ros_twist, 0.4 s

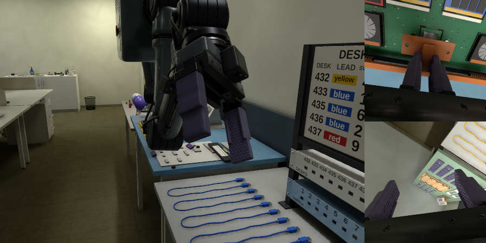R -14 -706 389, -10 -67 -74, 75 43 -49, 94. L 290 623 72, 1 -1 -100, 0 100 -1, 17. Base. Camera -141 -980 490, 27 93 -25, 96 -27 1

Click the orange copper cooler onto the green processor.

right_twist: {linear: {x: 0.000, y: 0.000, z: 0.000}, angular: {x: 0.00, y: 0.00, z: 0.00}}
right_gripper: {position: 0.094}
left_twist: {linear: {x: -0.006, y: 0.007, z: -0.017}, angular: {x: 0.01, y: 0.01, z: 0.00}}
left_gripper: {position: 0.010}
cmd_vel: {linear: {x: 0.000, y: 0.000}, angular: {z: 0.000}}
